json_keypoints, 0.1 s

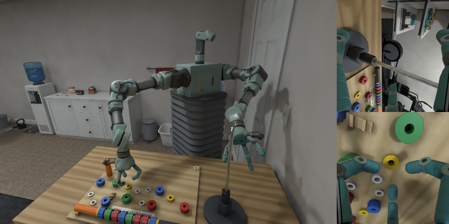R 266 -636 55, 0 0 -100, -60 80 0, 45, tips 0 -31 133, 26 15 132, -26 15 132. L 612 -226 233, 71 -50 -50, 64 16 75, 142, tips 0 82 147, 71 -41 147, -71 -41 147. Base. Camera 968 -763 671, -82 44 -35, 48 87 -4
{"right": {"points": [265.9, -635.4, 174.9, 285.9, -661.6, 55.0, 247.0, -609.7, 54.8], "thumb": [0.0, -30.7, 132.9], "index": [26.1, 15.1, 132.2], "middle": [-26.4, 15.4, 132.2]}, "left": {"points": [526.6, -166.4, 292.7, 663.7, -213.0, 294.1, 560.2, -239.4, 172.3], "thumb": [0.0, 82.0, 146.6], "index": [71.1, -41.0, 146.5], "middle": [-71.0, -41.1, 146.5]}, "base": [0.0, 0.0, 0.000]}

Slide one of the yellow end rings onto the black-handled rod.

{"right": {"points": [266.8, -635.2, 162.0, 286.9, -661.6, 42.2, 247.8, -609.3, 41.9], "thumb": [0.0, -31.1, 132.3], "index": [26.9, 14.9, 132.7], "middle": [-26.7, 15.4, 132.0]}, "left": {"points": [526.6, -166.4, 292.8, 663.6, -213.1, 294.3, 560.1, -239.6, 172.4]}, "base": [0.1, -0.1, 0.000]}
